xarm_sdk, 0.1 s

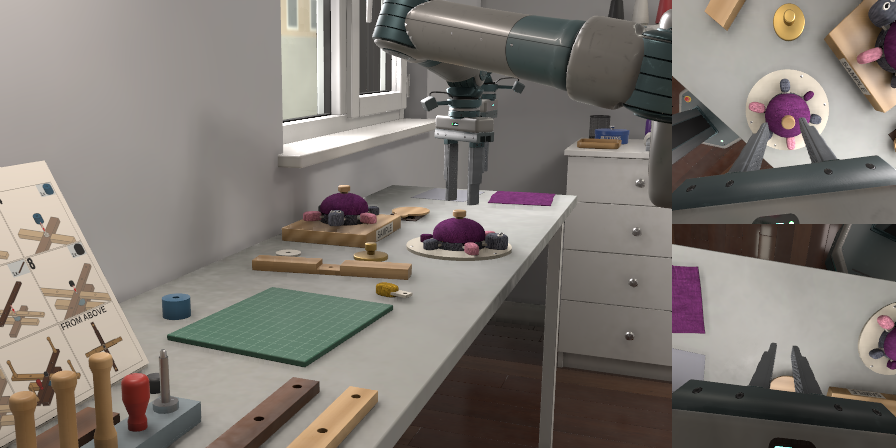R 654 -448 931, 0 0 -100, -20 98 0, 27. L 550 -132 912, 0 0 -100, 93 -38 0, 56. Base. Camera -184 1384 1195, 56 -80 -20, -82 -57 -1
right.set_servo_cartesian([654.3, -448.4, 931.0, 180.0, 0.0, -168.3])
right.set_gripper_position(182)
left.set_servo_cartesian([549.7, -131.8, 911.7, 179.9, -0.1, 67.8])
left.set_gripper_position(374)
base.move(0.0, 0.0, 0.0)

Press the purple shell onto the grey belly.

right.set_servo_cartesian([654.1, -448.1, 931.2, 180.0, 0.0, -168.3])
left.set_servo_cartesian([518.4, -108.7, 956.4, 180.0, -0.1, 67.7])
base.move(0.0, -0.1, 0.0)
